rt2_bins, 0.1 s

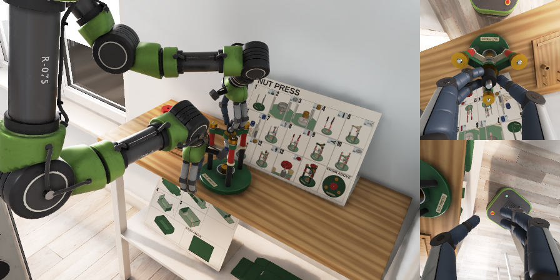R 372 -107 129, 0 0 -100, -74 -67 0, 35, tips 0 -26 145, 12 25 146, -12 25 146. L 553 -6 208, 0 1 -100, 1 100 1, 22, tips 0 20 145, 12 -19 147, -12 -19 146. Base. Camera -32 -770 770, 47 69 -55, 85 -52 7

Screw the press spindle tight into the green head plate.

0 128 128 128 128 128 128 184 128 128 128 128 128 128 128 128 128 128 128 128 127 128 127 214 128 127 128 128 130 128 128 129 128 128 128 128
